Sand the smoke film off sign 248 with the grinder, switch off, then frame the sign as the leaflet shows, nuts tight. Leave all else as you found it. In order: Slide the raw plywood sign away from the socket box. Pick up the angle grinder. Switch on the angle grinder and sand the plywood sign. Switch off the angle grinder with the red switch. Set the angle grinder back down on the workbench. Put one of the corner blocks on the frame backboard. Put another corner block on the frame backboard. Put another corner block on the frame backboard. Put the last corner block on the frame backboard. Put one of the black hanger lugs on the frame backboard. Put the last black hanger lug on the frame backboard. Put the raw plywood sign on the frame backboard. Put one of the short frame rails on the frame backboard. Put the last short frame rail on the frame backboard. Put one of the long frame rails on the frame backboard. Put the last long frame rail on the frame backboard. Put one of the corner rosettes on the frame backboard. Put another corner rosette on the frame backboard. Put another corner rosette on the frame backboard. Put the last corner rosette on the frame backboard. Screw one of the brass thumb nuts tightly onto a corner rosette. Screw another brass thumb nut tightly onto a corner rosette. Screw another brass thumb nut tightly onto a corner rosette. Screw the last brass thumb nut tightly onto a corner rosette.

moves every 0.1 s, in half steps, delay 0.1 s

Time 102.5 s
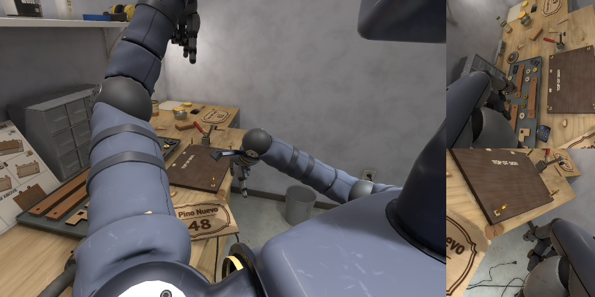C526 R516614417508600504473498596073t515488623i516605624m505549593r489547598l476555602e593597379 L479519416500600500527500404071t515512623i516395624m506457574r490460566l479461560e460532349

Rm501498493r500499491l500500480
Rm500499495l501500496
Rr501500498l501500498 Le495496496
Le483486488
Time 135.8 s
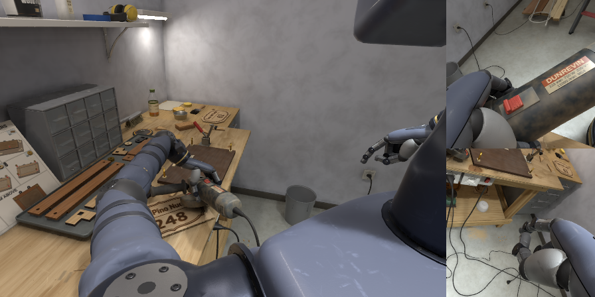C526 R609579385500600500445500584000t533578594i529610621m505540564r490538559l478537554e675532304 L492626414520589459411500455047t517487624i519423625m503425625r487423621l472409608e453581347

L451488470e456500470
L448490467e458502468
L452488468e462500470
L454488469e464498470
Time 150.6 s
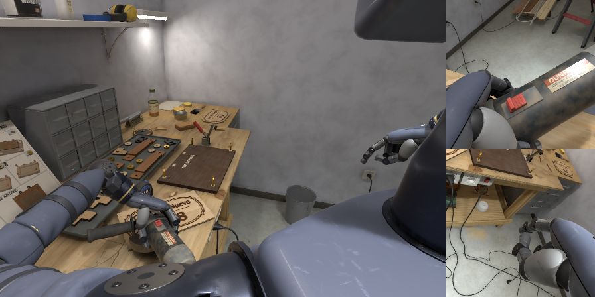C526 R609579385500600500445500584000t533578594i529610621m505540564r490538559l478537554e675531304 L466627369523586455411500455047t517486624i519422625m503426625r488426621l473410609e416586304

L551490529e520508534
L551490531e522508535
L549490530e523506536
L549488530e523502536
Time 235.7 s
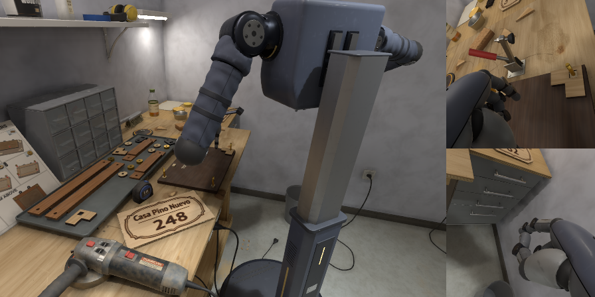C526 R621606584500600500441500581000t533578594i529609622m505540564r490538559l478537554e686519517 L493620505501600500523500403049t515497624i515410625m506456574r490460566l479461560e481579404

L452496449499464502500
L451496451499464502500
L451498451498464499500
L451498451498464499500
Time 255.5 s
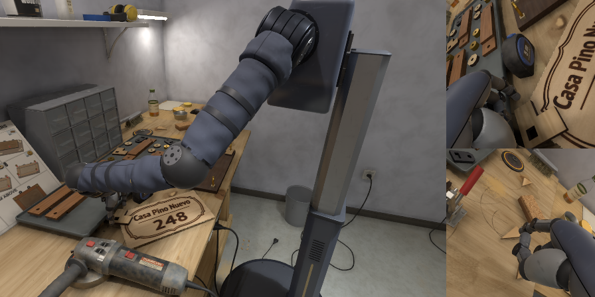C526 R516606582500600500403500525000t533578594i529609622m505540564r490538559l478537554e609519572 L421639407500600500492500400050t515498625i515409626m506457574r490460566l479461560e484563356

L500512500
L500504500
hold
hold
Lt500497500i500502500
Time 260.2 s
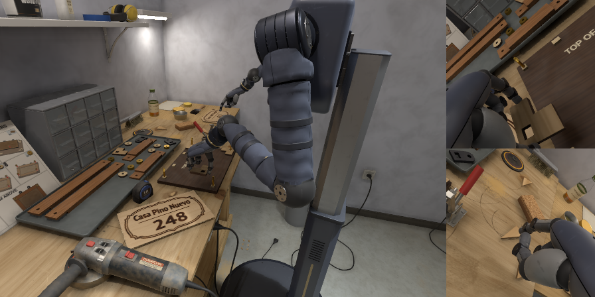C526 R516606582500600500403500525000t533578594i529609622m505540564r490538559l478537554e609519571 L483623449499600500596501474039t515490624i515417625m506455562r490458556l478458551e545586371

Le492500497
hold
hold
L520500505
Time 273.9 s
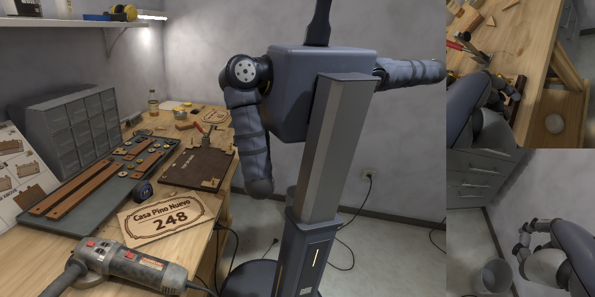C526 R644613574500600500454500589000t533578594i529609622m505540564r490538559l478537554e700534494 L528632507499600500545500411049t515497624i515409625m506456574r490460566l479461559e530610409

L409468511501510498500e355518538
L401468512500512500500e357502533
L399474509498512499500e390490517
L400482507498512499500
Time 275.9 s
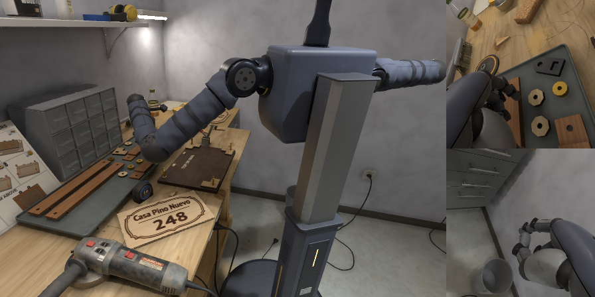C526 R643613574500600500454500589000t533578594i529609622m505540564r490538559l478537554e700534494 L417621515501600500502500400049t515497624i515409625m506456574r490460566l479461559e451587423

L397510491501506503500
L397512491502506501500
L401512493500506500500
L418508492499506502500
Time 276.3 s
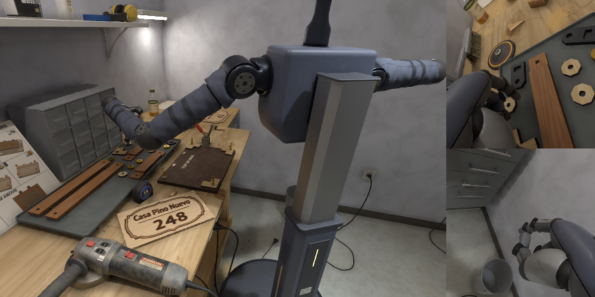C526 R643613574500600500454500589000t533578594i529609622m505540564r490538559l478537554e700534494 L395624514501600500497500400049t515497624i515409625m506456574r490460566l479461559e444581433

L443508495
L470504496
hold
L501500498
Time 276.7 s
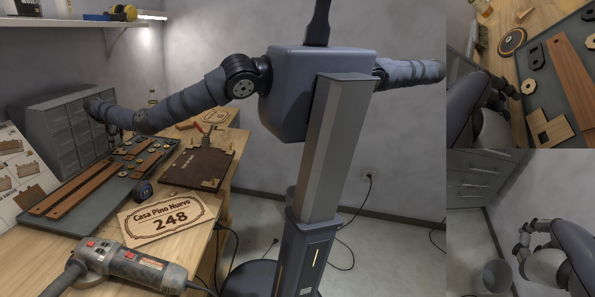C526 R643613574500600500454500589000t533578594i529609622m505540564r490538559l478537554e700534494 L381625513501600500494500400049t515497624i515409625m506456574r490460566l479461559e441575445

hold
hold
hold
hold
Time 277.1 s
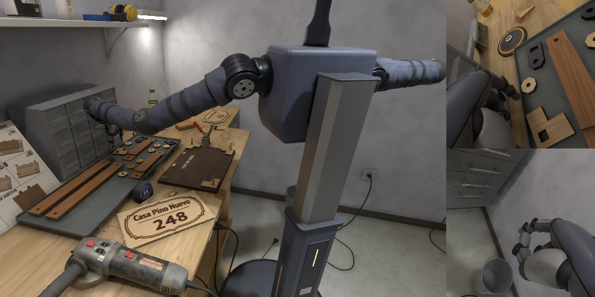C526 R643613574500600500454500589000t533578594i529609622m505540564r490538559l478537554e700534494 L381625513500600500494500400049t515497624i515409625m506456574r490460566l479461559e441575444

L501500503
hold
L500500500
hold
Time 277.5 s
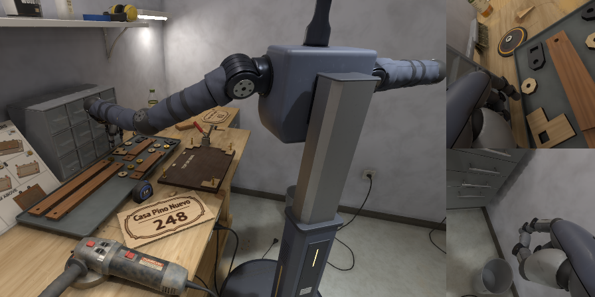C526 R643613574500600500454500589000t533578594i529609622m505540564r490538559l478537554e700534494 L381626513500600500494500400049t515497624i515409625m506456574r490460566l479461559e441575445

hold
L501514498
L501532498
L503544499
L502546501
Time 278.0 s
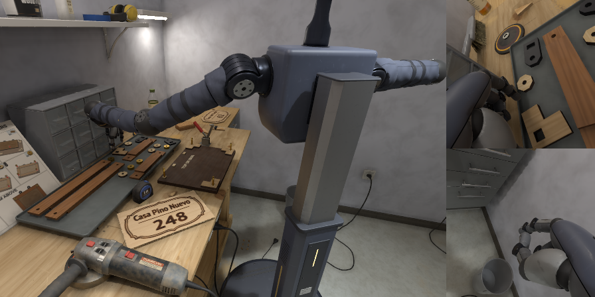C526 R643613574500600500454500589000t533578594i529609622m505540564r490538559l478537554e700534494 L381630513500600500494500400049t515497624i515409625m506456574r490460566l479461559e441576445

L500538500
L500526500
L501512498499502502500
hold
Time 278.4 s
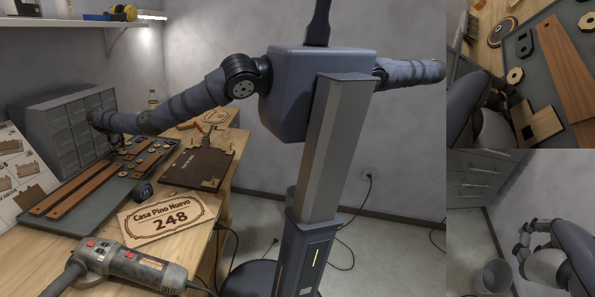C526 R643613574500600500454500589000t533578594i529609622m505540564r490538559l478537554e700534494 L382638513500600500493500400049t515497624i515409625m506456574r490460566l479461559e443577449

L499500497500500500500
L498500499
hold
Lt500496500i500505500
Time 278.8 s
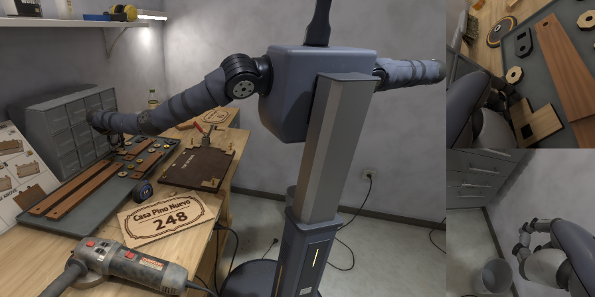C526 R643613574500600500454500589000t533578594i529609622m505540564r490538559l478537554e700534494 L381638513500600500493500400049t515497624i515409625m506456574r490460566l479461559e443577449

Lt500488500i500513500
Lt500488500
Lt500497500i500503500
Lt501495500i501506500m500500498r500500498l500500499
Lt501490500i501510500m500500497r500500497l500500497
Lm500500497l501500497
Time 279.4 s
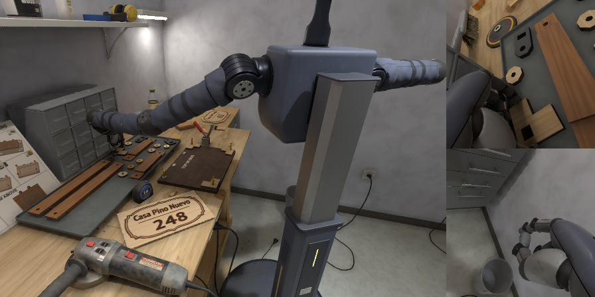C526 R643613574500600500454500589000t533578594i529609622m505540564r490538559l478537554e700534494 L381638513500600500493500400040t515491624i515416625m506456574r490460566l479461559e443577449

Lt500487499i501512499m500500497r500500497
Lt500488499m500500497r500500497l501499497
Lm500500497
Lm500500497r500500497l500500498
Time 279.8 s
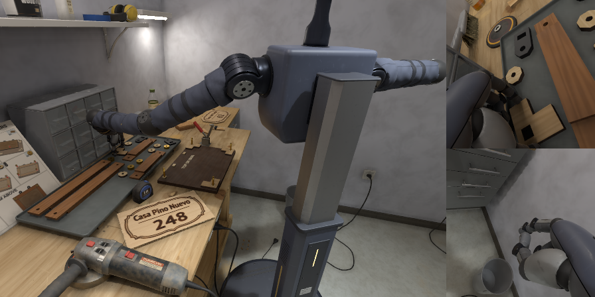C526 R643613574500600500454500589000t533578594i529609622m505540564r490538559l478537554e700534494 L381638513500600500493500400038t515490625i515417625m506456568r490460561l479460555e443577449

Lm500500497r500500497l500500498
hold
Lm500500497r500499498l500499498
hold
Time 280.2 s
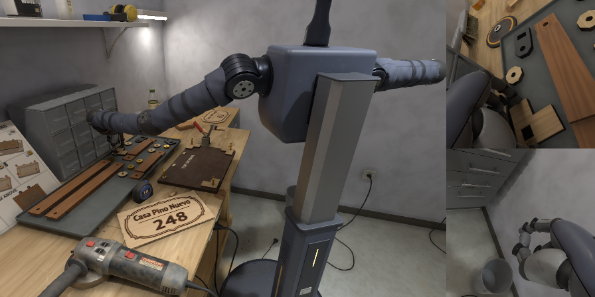C526 R643613574500600500454500589000t533578594i529609622m505540564r490538559l478537554e700534494 L381638513500600500493500400038t515490624i515417625m506456566r491460558l479460553e443577449

hold
L499494497t501488499m500499499r499499499l500499499
L501488498
L500482500
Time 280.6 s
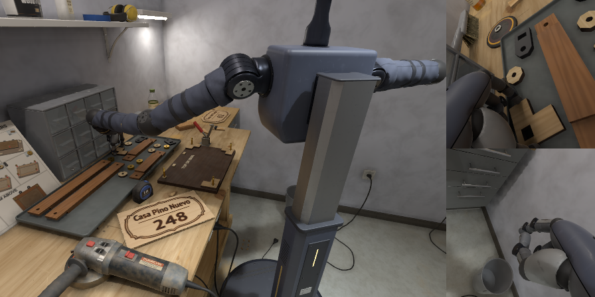C526 R643613574500600500454500589000t533578594i529609622m505540564r490538559l478537554e700534494 L381637513500600500493500400039t515490624i515417625m506455563r490458557l478459551e442577448

L500478500r500499499
L500466500
L503454499
L516446491
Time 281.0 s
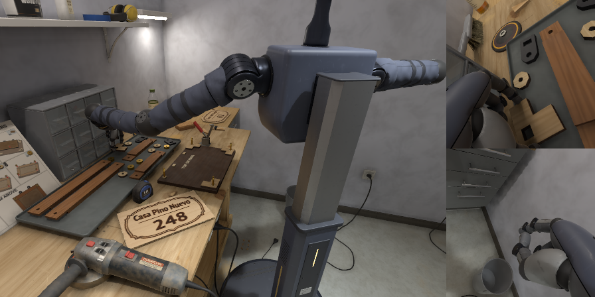C526 R643613574500600500454500589000t533578594i529609622m505540564r490538559l478537554e700534494 L381631513500600500493500400039t515490624i515417625m506455563r490458556l478459551e442576446

L533444480500502500500
L557462465500506500500
L578482453501508498500
L586492448501508498500
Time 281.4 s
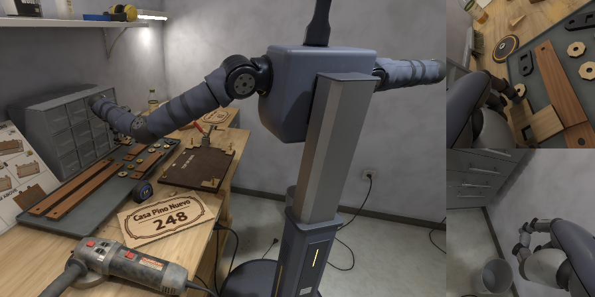C526 R643613574500600500454500589000t533578594i529609622m505540564r490538559l478537554e700534494 L391621507499600500491500400039t515490624i515417625m506455563r490458556l478459551e442578433

L586494448501506498500
L586498449499506497500
L586500449499508497500
L584502449501508498500
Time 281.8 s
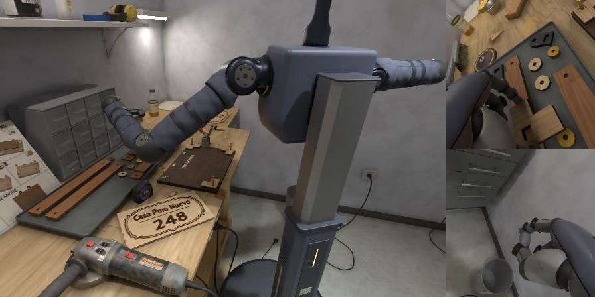C526 R643613574500600500454500589000t533578594i529609622m505540564r490538559l478537554e700534494 L410619495499600500486500401039t515490624i515417625m506455563r490458556l478459551e450583413

L584504447501506498500
L584506447499506497500
L584508447499508497500
L584510449501508498500
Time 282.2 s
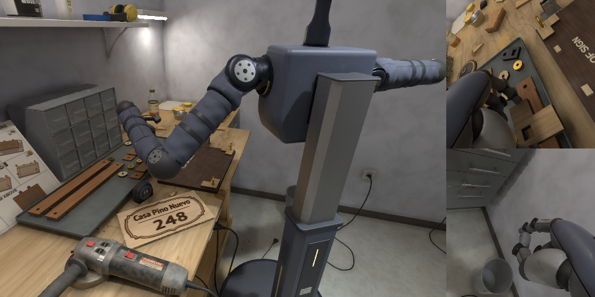C526 R643613574500600500454500589000t533578594i529609622m505540564r490538559l478537554e700534494 L429620484499600500480500402039t515490624i515417625m506455563r490458556l478459551e463588399

L580512452501506498500
L559518466498504499500
L532522482498504499500
L511514493
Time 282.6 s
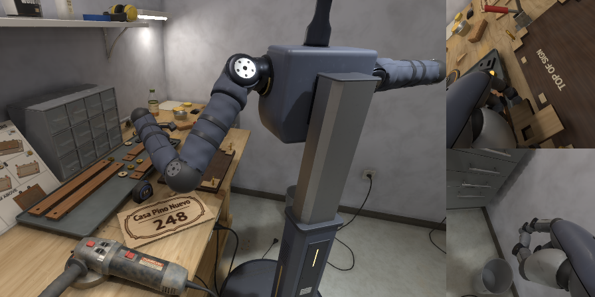C526 R644613574500600500454500589000t533578594i529609622m505540564r490538559l478537554e700534494 L444623475499600500476500403039t515490624i515417625m506455563r490458556l478459551e477590388

L501506498
hold
hold
L507500481
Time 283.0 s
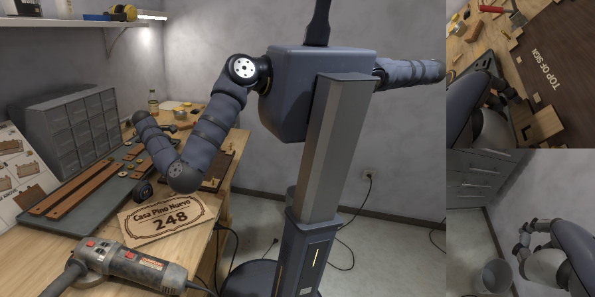C526 R643613574500600500454500589000t533578594i529609622m505540564r490538559l478537554e700534494 L444625474500600500476500403039t515490624i515417625m506455563r490458556l478459551e478590387

L513500464
L512502466
L509504475
L503508486
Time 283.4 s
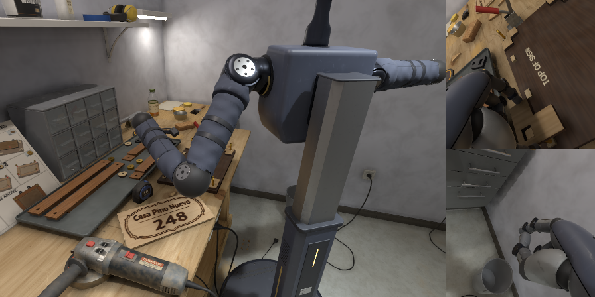C526 R643613574500600500454500589000t533578594i529609622m505540564r490538559l478537554e700534494 L447625468500600500476500403039t515490624i515417625m506455563r490458556l478459551e483589384

L499514496
L500524500
L502530501
L501534498
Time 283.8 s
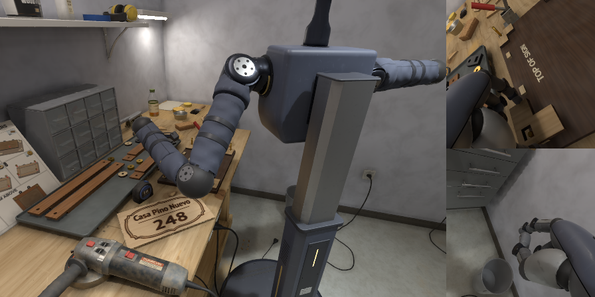C526 R643613574500600500454500589000t533578594i529609622m505540564r490538559l478537554e700534494 L447629467500600500476500403039t515490624i515417625m506455563r490458556l478459551e485590383

L500536500
L500528500
L500516500
hold
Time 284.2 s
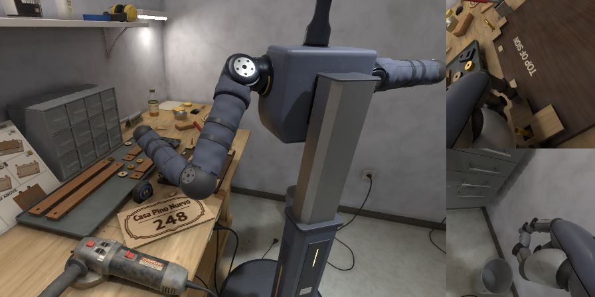C526 R643613574500600500454500589000t533578594i529609622m505540564r490538559l478537554e700534494 L447636467500600500476500403039t515490624i515417625m506455563r490458556l478459551e487591383

hold
hold
L500506500t502488499i500511499
L500514500
L498516499
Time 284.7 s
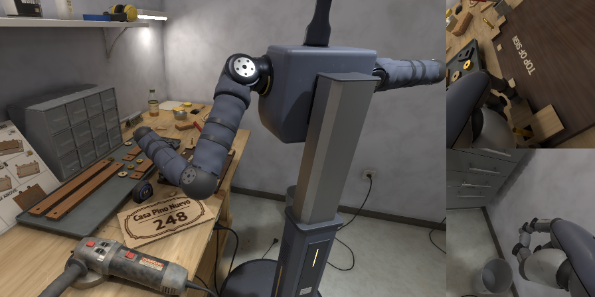C526 R643613574500600500454500589000t533578594i529609622m505540564r490538559l478537554e700534494 L447637467500600500476500403039t516490624i515417625m506455563r490458556l478459551e488592384

L498514499
hold
hold
hold
Lt500494500i501506500
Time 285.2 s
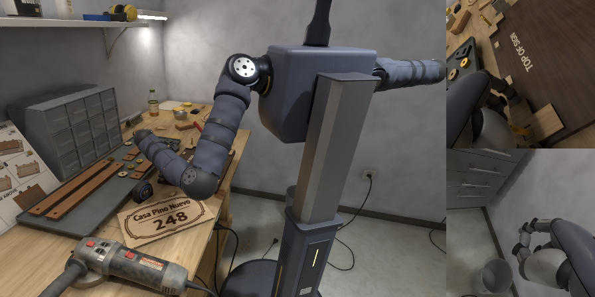C526 R643613574500600500454500589000t533578594i529609622m505540564r490538559l478537554e700534494 L447639467500600500476500403040t516491624i515417625m506455563r490458556l478459551e488592384

Lt500501500i500501500
Lt500502500i500499500
Lt500503500i500497500
Lt500503500i500496500
Lt500505500i500493500m500501503r500501502l500501501
Lt499503500i500493500m500501506r500503503l501503503
Lt499502500i500497500m500502507r500502506l500502505
Lm500501507
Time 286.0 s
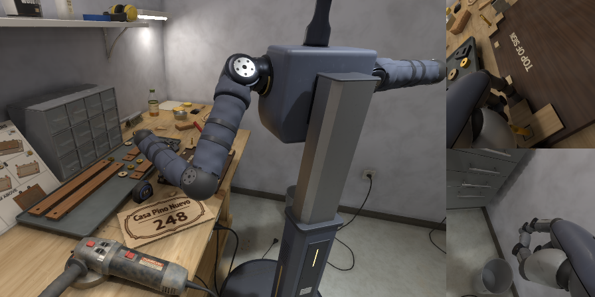C526 R643613574500600500454500589000t533578594i529609622m505540564r490538559l478537554e700534494 L447639467500600500476500403048t516496624i515409625m506456566r490459558l478460552e488592384

Lm500500505r500500503l500500502
L500494500r500500502l501500502
L500482500r500500502
L500466500m500500501r500500502
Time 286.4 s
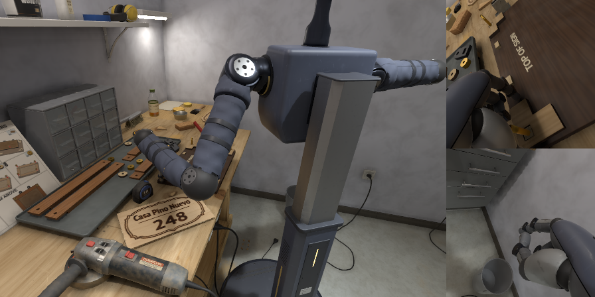C526 R643613574500600500454500589000t533578594i529609622m505540564r490538559l478537554e700534494 L447639467500600500476500403049t515497624i515409625m506457573r490460563l478461556e488592384

L500450500r500500502l500500502
L498442506r500500502
L499444515501504498500
L498460516l500500501
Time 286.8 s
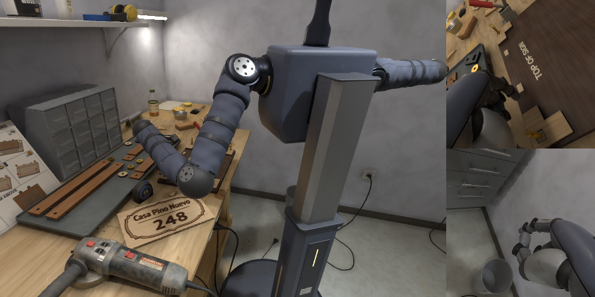C526 R643613574500600500454500589000t533578594i529609622m505540564r490538559l478537554e700534494 L447629467500600500476500403049t515497624i515409625m506457574r490460565l479461559e485590383

L497482509500502500500
hold
hold
hold
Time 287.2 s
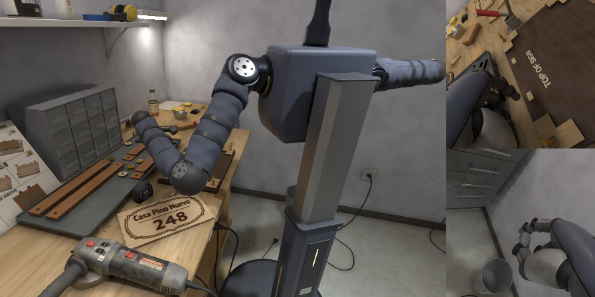C526 R643613574500600500454500589000t533578594i529609622m505540564r490538559l478537554e700534494 L446623469500600500474500404049t515497624i515409625m506457574r490460566l478461559e481588384

L494490540500508500500t500492500i501508500e464506530
L489482581500516500500t500488500i501512500e424506560
L483484602500522500500t499497500i500501500
L483490609500522500500t500495500i500505500m500500499r500500499l501500499
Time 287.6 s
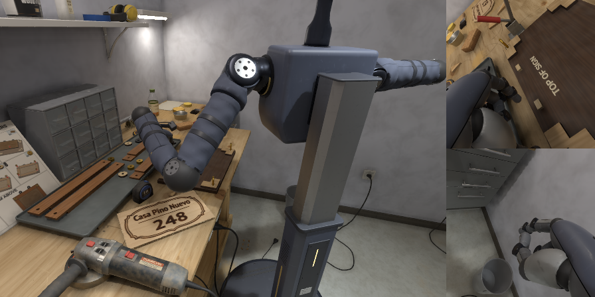C526 R644613574500600500454500589000t533578594i529609622m505540564r490538559l478537554e700534494 L445621478500600500468500405039t515491624i515416625m506457574r490460566l478461559e473589390

L486492607500522500500t500499500m500500501r500500501l501500500
L488494606502522501500t500497500i500505500
L486498607502522501500t500501500i500501500m500500501r500500501l500500501
L483500609502522501500t500496500i500505500m500500499r500500499l500499500e456492614
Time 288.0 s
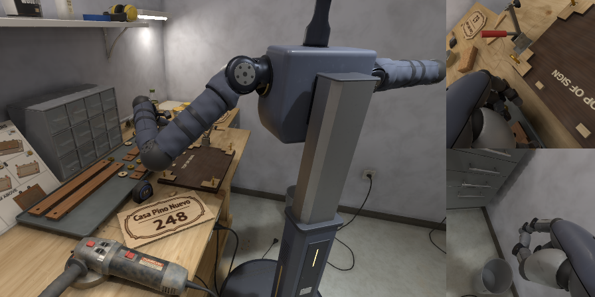C526 R643613574500600500454500589000t533578594i529609622m505540564r490538559l478537554e700534494 L442620502500600499452500412033t515487624i515420625m506457575r490460566l479461559e454586410

L483504609503524499500t500498500i500501500r500500499e475500620
L485508609503524499500t500497500i500503500e487502627
L487510610502522501500i500499500e499500631
L489510604502520501500i500499500m500500501l500501500
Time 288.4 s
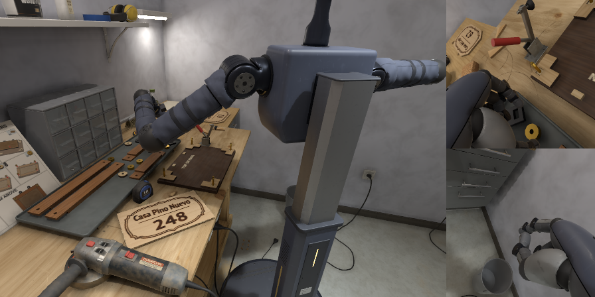C526 R643613574500600500454500589000t533578594i529609622m505540564r490538559l478537554e700534494 L438621526501600499437500422030t515485624i515423625m506457574r490460566l479460559e447585437

L493516574502516501500
L498522542502510501500
L499516515
L499504502
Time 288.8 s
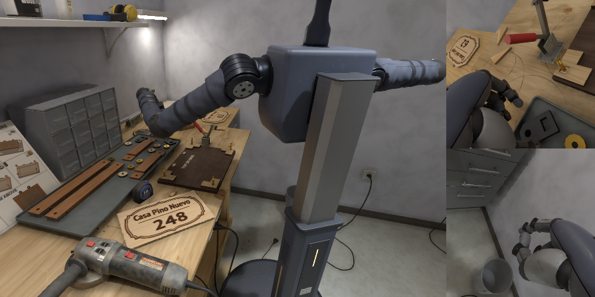C526 R643613575500600500454500589000t533578594i529609622m505540564r490538559l478537554e700534494 L436624543501600499428500431030t515484624i515422625m506457575r490460566l479461559e449583458

hold
hold
hold
hold
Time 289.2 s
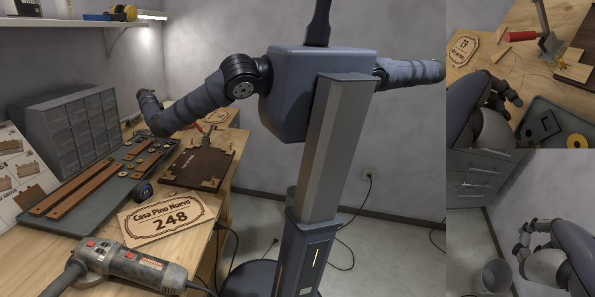C526 R643613574500600500454500589000t533578594i529609622m505540564r490538559l478537554e700534494 L436625543500600500428500431030t515484624i515422625m506457575r490460566l479461559e449583458

L502512501
L502524501500502500500
L501538503
L499544504501502503500
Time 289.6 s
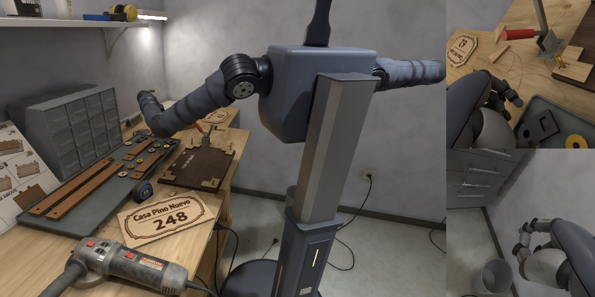C526 R643613574500600500454500589000t533578594i529609622m505540564r490538559l478537554e700534494 L436629543500600500427500431030t515484624i515422625m506457575r490460566l479461559e450585459

L499538502
L500526500
L501518498
L500516500
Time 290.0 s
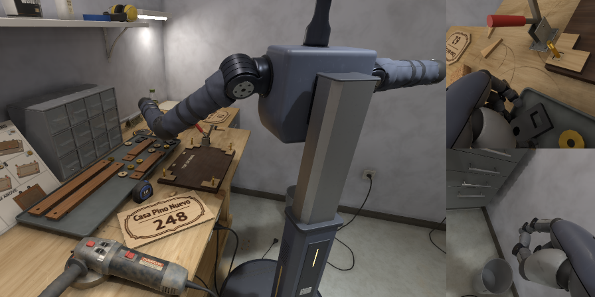C526 R643613574500600500454500589000t533578594i529609622m505540564r490538559l478537554e700534494 L436636544500600500427500432030t515484624i515422625m506457575r490460566l479461559e452586460

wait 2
L500502500
hold
Lt500496500i500504500
Lt500488500i500512500
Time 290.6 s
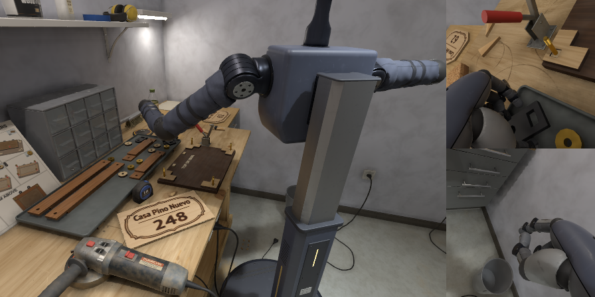C526 R643613574500600500454500589000t533578594i529609622m505540564r490538559l478537554e700534494 L436638544499600501427500432029t515484625i515422625m506457575r490460566l479461559e452586460

Lt500488500
Lt500498500i500503500
Lt501495498i501506498m500500498r500500499l500499499
Lt501491497i501510497m500500497r500500497l501500497
Lt501489497i501511497m500500497
